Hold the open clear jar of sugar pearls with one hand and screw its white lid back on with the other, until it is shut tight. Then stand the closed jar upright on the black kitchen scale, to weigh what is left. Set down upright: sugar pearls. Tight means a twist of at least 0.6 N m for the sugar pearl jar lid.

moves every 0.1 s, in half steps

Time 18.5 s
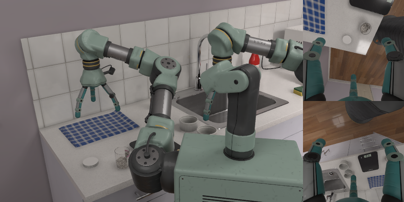C523 R554618497500600500402500522142t500418647i571541647m429541647e619578477 L446623522500600500598500478142t500582647i571459647m429459647e509588506

R503498497t500501500i499500500m501500500 L503496497t500499500i499500500m501500500
R504504504507502507500t500509500i492496500m508496500 L507504496500506500500t500491500i492505500m508505500
R506514514517508520500t500512500i490494500m510494500 L516512496500514500500t500488500i490506500m510506500
R510526530527510530500t500511500i491494500m509494500 L525526495500524500500t500489500i490506500m510506500
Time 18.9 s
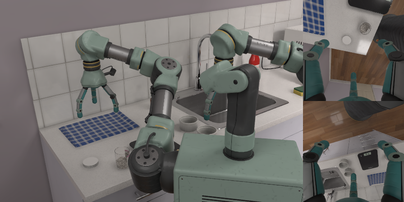C523 R554619499495600505403494524127t500429647i562536647m438536647e621580477 L446625521500600500597500474127t500571647i562464647m438464647e510589506

R512538544531512537500t500507499i491495499m509495499 L538538493500532500500t500492500i491505500m509505500
R515546552534510537500t500506500i491495500m509495500 L544546493500536500500t500494500i490506500m510506500
R514550557534510540500t500505500i491495500m509495500 L547548493500536500500t500495500i491505500m509505500
R507552555534506540500t500506500i490494500m510494500 L544550493500536500500t500495500i497502500m503502500
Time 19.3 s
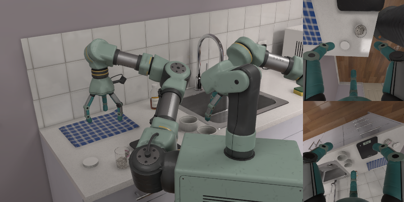C523 R556627509475594524409469526105t500437647i551530647m449530647e633594480 L453632521500600500590500456105t500563647i551471647m449471647e517593506

R500554554534504540500t500507500i491495500m509495500 L542550492500536500500t500493500i497501500m503501500
R488556551532502541500t500508500i496498500m504498500 L541552493500536500500t500499500i494504500m506504500
R478558547532500541500t500508500i497498500m503498500 L541552493500536500500t500489500i478513498m522513498
R467558538528496543500t500498500 L538554493500536500500t500499500i499501500m501501500
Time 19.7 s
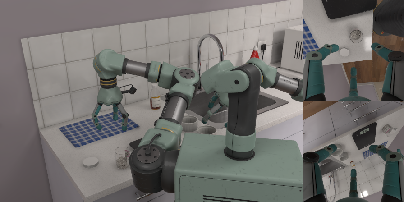C523 R553636518455580540419445519088t500446647i544526647m456526647e642614481 L460641520500600500579500439080t500555647i539478646m461478646e525598506

R456556529527494544500t500505500i486492498m514492498 L537556495500536500500t500500499i507496500m493496500
R448554521522490545500t500502500i499500500m501500500 L528556495500536500500e534530495
R441550514521488547500t500505500 L521554496500538500500e527528496
R438548511515486547500 L516544496500536500500
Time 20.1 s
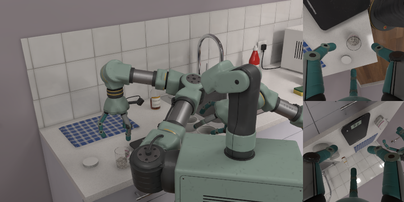C523 R544645522435560546435424507082t500449647i541524647m459524647e643637481 L465651520500600500564500423098t500557646i549472647m451472647e531603505

R435546511512484547500i503501500m497501500 L511534497500532500500
R438546511508484548500 L509522497500522500500
R442542510505482548500
R452536505501482550500
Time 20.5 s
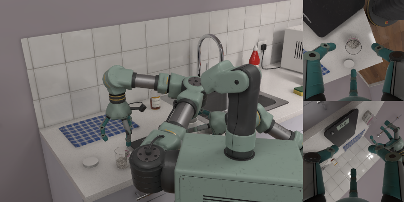C523 R533652524417539541457410498084t500450647i543525647m457525647e638661476 L466655520500600500554500416098t500557646i549472647m451472647e533606505

R463528505500480548500 L500498497
R476518504497486540500
R489510503498492524500
R496502499 L500498497
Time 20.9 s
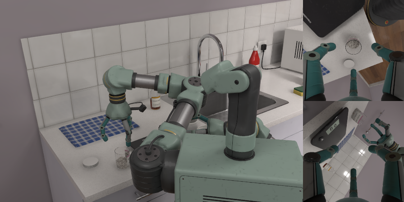C523 R529655525408521533476403497084t500450647i543525647m457525647e634675470 L466655520500600500554500416098t500557646i549472647m451472647e533606505

hold
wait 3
R501496496 L501496496
R500494494 L500494494
hold
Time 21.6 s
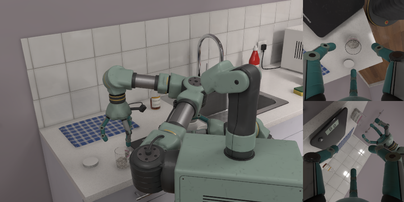C523 R529655524408521533477403496084t500450647i543525647m457525647e634676469 L466655519500600500554500416098t500557646i549472647m451472647e533606505

hold
hold
L501500499t500497501i499500500m501500500
L501520499t500493501i496502500m504502500
L501542499t500494500
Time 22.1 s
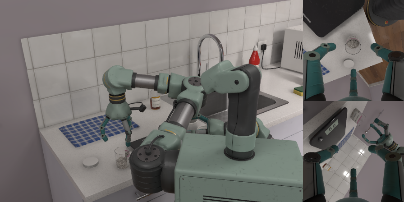C523 R529654524408521533477403496084t500450647i543525647m457525647e634676469 L466655519500600500554500416094t500554647i548472647m452472647e533606505

L500560497t500497500i496502500m504502500
L499564499t500499500i496502500m504502500
L499556499t500496500i496502500m504502500
L500542497i496503500m504503500
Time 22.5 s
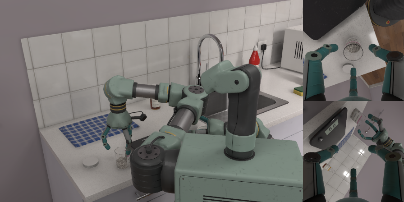C523 R529654524408521533477403496084t500450647i543525647m457525647e634676469 L466665520500600500554500416084t500550647i543475647m457475647e534615506

L500528497t500496500i496503500m504503500
L501516496t500495500i496503500m504503500
L501508499t500495500i496502500m504502500
Lt500495500i495502500m505502500
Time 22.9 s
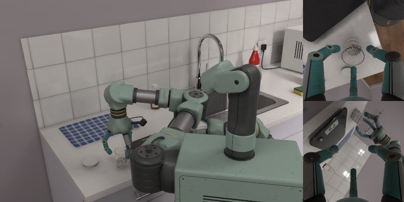C523 R529654524408521533477403496084t500450647i543525647m457525647e634676469 L466670519500600500554500416073t500544647i539478647m461478647e534619506

Lt500495500i495502500m505502500
Lt500495500i495503500m505503500
Lt500495500i496503500m504503500
Lt500495500i495503500m505503500
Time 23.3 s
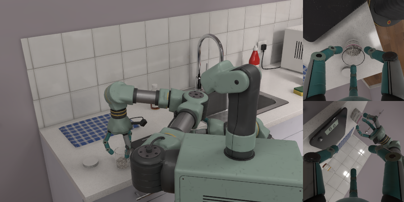C523 R529654524408521533477403496084t500450647i543525647m457525647e634676469 L466670520500600500554500416061t500538647i533481647m467481647e534619506

Lt500494500i495503500m505503500
Lt500494500i495503500m505503500
Lt500499500i499501500m501501500
Lt500488496i484509494m515509494
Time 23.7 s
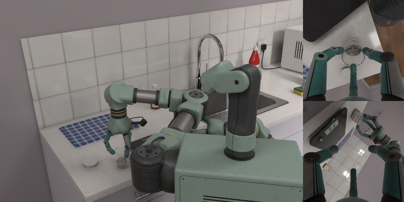C523 R529654524408521533477403496084t500450647i543525647m457525647e634676469 L466670520500600500554500416053t500534647i531482647m470482647e534619506

Lt500476490i470517485m529517485
Lt500468484i462522476m538522476
Lt500469485
Lt500470486
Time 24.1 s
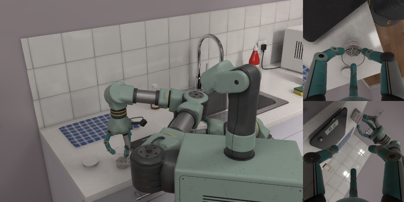C523 R529654524408521533477403496084t500450647i543525647m457525647e634676469 L466670520500600500554500416049t500531646i529483646m471484646e534619506

R493498499500498503500 L501486496501504499500t500471486
R479500501499496510500 L500466497501508499500
R458504505497496514500 L503440500501514499500
R439506509497494517500e443522505 L504416507500518500500
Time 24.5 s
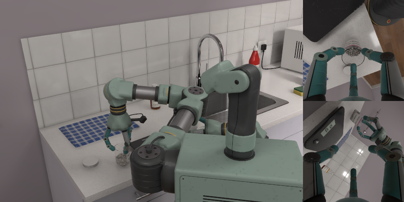C523 R525655525407517531482402497084t500450647i543525647m457525647e631677469 L466664520501600500550500414049t500531646i529483646m471484646e534615506

R419508512497494517500e426518511 L513406521501520501500
R402508515497494517500 L521410541501522501500
R388510518497494517500 L529424555500522500500
R381512519497494517500 L534440562500522500500m538520477e500458489
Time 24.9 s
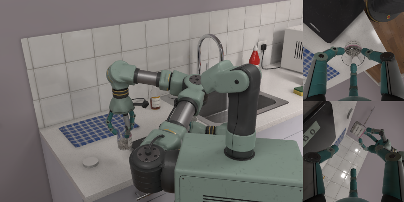C523 R509656528404508527491400498084t500450647i543525647m457525647e617680471 L469651527500600500539500408049t500531646i529483646m471483646e534604504

R380512520497494517500 L535454558500522500500
R382510520497496517500 L535466550500522500500
R390506519498498513500 L532478533500520500500
R399502518 L531490514501518499500
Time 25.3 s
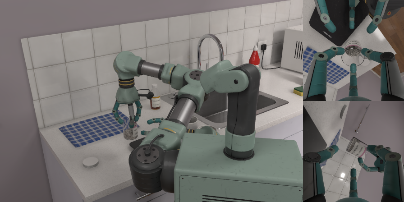C523 R489658532403500525500400500084t500450647i543525647m457525647e598681472 L474646535500600500528500404049t500531646i529483646m471483646e535599502

R416498515500500503500 L524498502503514500500
R436496512 L516500496
R459496507
L503498497500500500500
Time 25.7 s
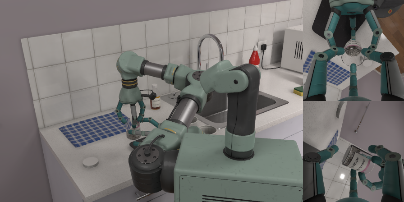C523 R479659534403499525501400500084t500450647i543525647m457525647e586678473 L477646535500600501523501403049t500531646i529483646m471483646e537599501

hold
R500496497
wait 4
R503496497
hold
hold
R504496496t500505500i496498500m504498500
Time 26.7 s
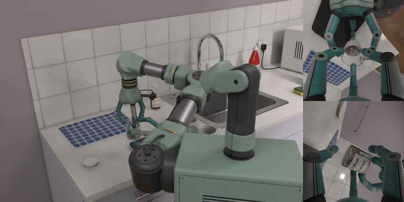C523 R478658535403499525501400500084t500450647i543525647m457525647e585677473 L477647535501600500524500403049t500531646i529483646m471483646e537599501

hold
Rt500505500i496498500m504498500 Lt500472487i462521477
Rt500505500i496498500m504498500
Rt500505500i496497500m504498500
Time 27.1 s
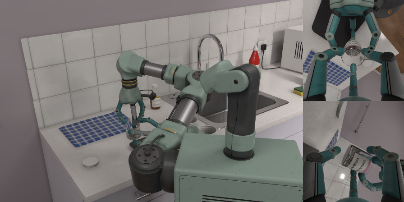C523 R478658535403499525501400500072t500457647i538522647m462522647e585677473 L477647535500600500524500403049t500531646i529483646m471483646e537599501

Rt500505500i496497500m504497500
Rt500506500i496497500m504497500
Rt500506500i495498500m505497500
Rt500506500i495498500m501500500
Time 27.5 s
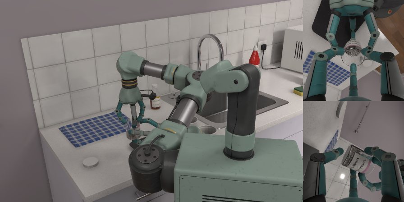C523 R478658535403499525501400500062t500463647i535519647m465520647e585677473 L477647535500600500524500403049t500531646i529483646m471483646e537599501

Rt500506500i499500500m500501500
Rt500506500
Rt500506500
Rt500506500
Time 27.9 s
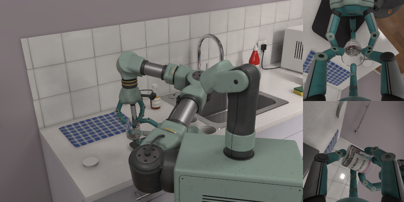C523 R478658535403499525501400500057t500471647i534520647m464521647e585677473 L477647535500600500524500403049t500531646i529483646m471483646e537599501

Rt500506500
Rt500503499i495498499m504498499
Rt500505497i490494497m510494497
Rt500509496i486492496m514491496
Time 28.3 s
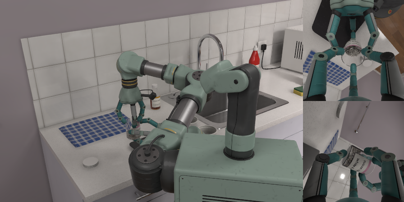C523 R478659535403499525501400500054t500473646i533518646m465520646e585677473 L477646535501600500524500403049t500531646i529483646m471483646e537599501

Rm514492496
Rt500510496i486493496m514493497
hold
Li462521477m539519477
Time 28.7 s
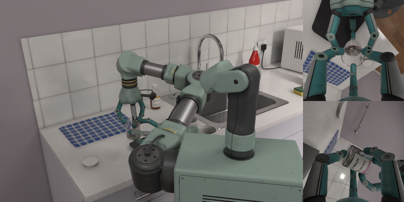C523 R478659535403499525501400500052t500474646i533518646m465519646e585677473 L477646535501600500524500403049t500531646i529483646m471483646e537599501

hold
hold
hold
hold
Lt500485495i479511492m522511492
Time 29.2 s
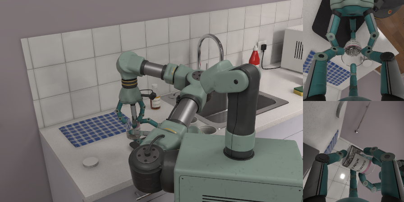C523 R478659535403499525501400500052t500474646i533518646m465519646e585678473 L477646535501600500524500403049t500531646i529483646m471483646e537599501

L503494497t500499500i499500500m501500500
L503492497t500501500i501499500m499499500
L503486497t500503500i502499500m498499500
L501468496500504500500t500503500i502499500m498499500
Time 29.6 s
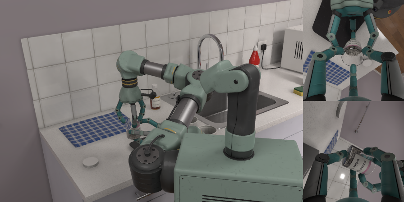C523 R478658535403499525501400500052t500474646i532518646m465519646e585677473 L477646535501600500524500403055t500534646i531481647m468481647e537599501

L496448496500510500500t500508500i506497500m494497500
L469436488500520500500t500516501i513493500m487493500
L436438481500528500500t500522501i518490500m482490500
L400456472500534500500t500517500
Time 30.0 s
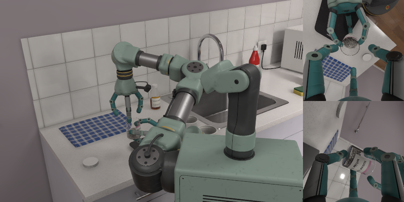C523 R479658535403499525501400500052t500474646i532518646m465519646e585677473 L471636534501600500513500401091t500553647i546473647m454473647e533591500

L377478467500536500500i508496500e402450515
R500496497 L367500465500538500500e394464518
L367518465501538501500e392478519
L381546468501538501500e404504525
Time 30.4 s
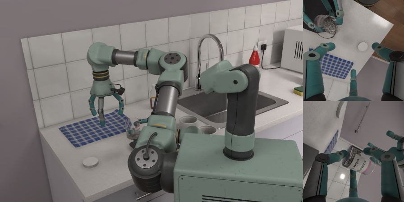C523 R478659535403499525501400500052t500474646i532518646m465519646e585677473 L449637529501600500491500400101t500559646i550471647m449471647e516583502

L398574471501536501500e418526528
L424604477500536503500e438548534
L445620481500536503500
L462620487501538501500
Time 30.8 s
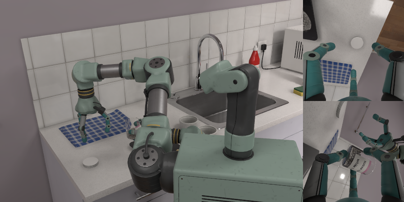C523 R478658535403499525501400500052t500474646i532518646m465519646e585677473 L436654525501600500471500404101t500559646i550471647m449471647e505588507

L475610489501536501500
L480588491500534500500
L486568491500528500500
L492540494500518500500
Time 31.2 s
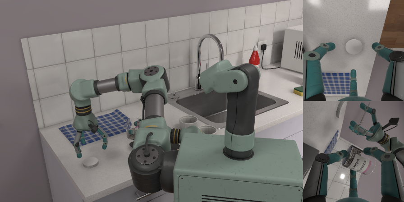C523 R478658535403499525501400500052t500474646i532518646m465519646e585677473 L433669524501600500453500411101t500559646i550471647m449471647e501597510

L497518497501510501500
hold
hold
L503496497
hold
